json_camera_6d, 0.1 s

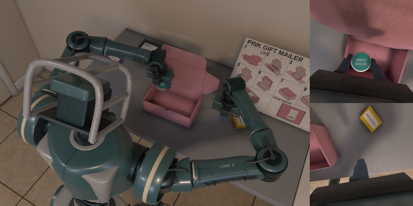R 280 67 1168, 0 61 79, 90 35 -26, 0. L 34 -85 1292, 12 40 91, 90 35 -27, 55. Base. Camera 1964, 0 -60 -80
{"right": {"position": [0.280, 0.067, 1.168], "rotation": [0.437, -0.713, 0.548, 0.899, 0.348, -0.265], "gripper": 0.000}, "left": {"position": [0.034, -0.085, 1.292], "rotation": [0.423, -0.849, 0.318, 0.899, 0.346, -0.269], "gripper": 0.055}, "base": [0.000, 0.000, 0.000]}

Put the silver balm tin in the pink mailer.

{"right": {"position": [0.280, 0.068, 1.168], "rotation": [0.437, -0.713, 0.548, 0.899, 0.348, -0.264], "gripper": 0.000}, "left": {"position": [0.086, -0.077, 1.292], "rotation": [0.423, -0.851, 0.311, 0.897, 0.346, -0.274], "gripper": 0.051}, "base": [0.000, 0.000, 0.000]}
